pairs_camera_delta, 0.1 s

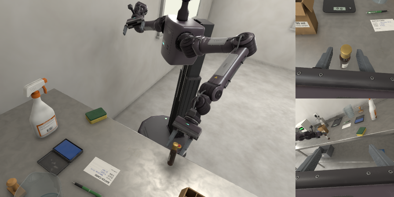R -94 -429 1181, -12 81 -58, -93 11 35, 110. L 110 200 753, -54 82 -18, -78 -42 46, 54. Camera 699, 10 -80 -59

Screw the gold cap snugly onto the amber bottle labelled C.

R: position x=+0 y=+0 z=+0 rotation rx=-0.1 ry=+0.0 rz=+0.0 | L: position x=-3 y=+12 z=+9 rotation rx=-6.4 ry=-5.0 rz=+2.3
